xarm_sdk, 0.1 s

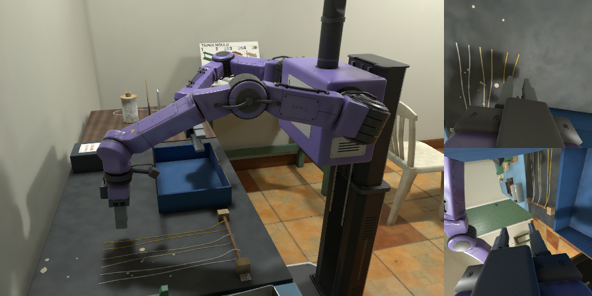R 438 8 203, -10 95 -31, 3 -31 -95, 43. L 673 161 61, 7 1 -100, 2 -100 0, 22. Base. Camera 560 968 626, -18 -89 -42, -98 19 0
right.set_servo_cartesian([438.4, 8.3, 203.1, -108.0, -0.1, 6.0])
right.set_gripper_position(390)
left.set_servo_cartesian([673.1, 160.9, 60.9, -179.8, -3.8, 1.2])
left.set_gripper_position(202)
base.move(0.0, 0.0, 0.0)

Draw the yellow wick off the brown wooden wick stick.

right.set_servo_cartesian([438.4, 8.5, 203.2, -108.0, -0.1, 6.0])
left.set_servo_cartesian([673.5, 162.9, 54.5, -179.8, -3.8, 0.7])
